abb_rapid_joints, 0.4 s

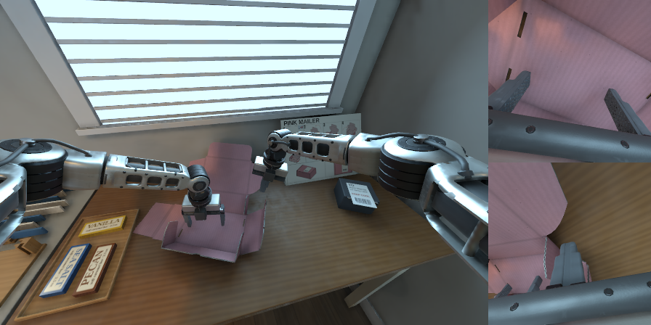R joints 87 9 -108 53 -74 66 -133, 564 -38 104, 1 18 -98, -12 -98 -18, 0. L joints 85 32 -116 90 85 -62 67, 454 159 35, 0 1 -100, 11 -99 -1, 104. Torso joints 437. Base. Camera 127 5 545, 80 5 -59, 6 -100 0
T_ROB_R: MoveAbsJ [86.8,9.0,-107.7,52.8,-73.5,66.3,-132.8], vmax, fine, tool0;
T_ROB_R: g_MoveTo 0.0;
T_ROB_L: MoveAbsJ [85.3,32.3,-115.7,90.4,84.6,-62.4,67.0], vmax, fine, tool0;
T_ROB_L: g_MoveTo 104.4;
Set_torso [437.2];
Set_base [0.0,0.0,0.0];

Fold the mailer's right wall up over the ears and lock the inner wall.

T_ROB_R: MoveAbsJ [86.2,8.6,-106.9,51.1,-73.2,65.3,-134.1], vmax, fine, tool0;
T_ROB_L: MoveAbsJ [81.5,27.8,-115.4,86.6,82.6,-61.0,67.5], vmax, fine, tool0;
Set_base [-0.1,0.1,0.0];
